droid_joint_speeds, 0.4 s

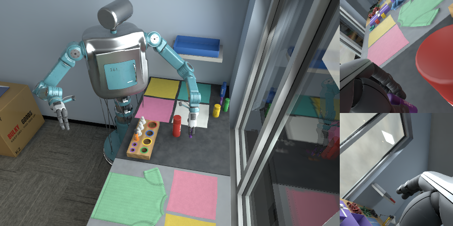R joints 14 50 2 122 26 -40 29, 558 -350 383, 74 6 -67, 66 6 74, 96, tips 15 -12 123, 21 106 124, 4 106 125. L joints 31 42 -31 83 52 -52 -6, 541 321 81, 0 0 -100, -93 37 0, 9, tips 15 -34 124, 22 -57 126, 4 -60 125. Torso joints 357. Base. Camera 1444 -196 1193, -68 28 -68, 36 93 2

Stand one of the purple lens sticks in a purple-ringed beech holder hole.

[0.00, 0.00, 0.00, 0.00, 0.00, 0.00, 0.00, 0.00, 0.000, 0.000, 0.000, 0.000, 0.000, 0.000, 0.000, 0.000, 0.000, 0.26, -0.24, -0.05, -0.19, -0.27, -0.14, 0.26, 1.00, 0.000, 0.000, 0.000, 0.000, 0.000, 0.000, 0.000, 0.000, 0.000, 0.000, 0.000, 0.000, 0.000]
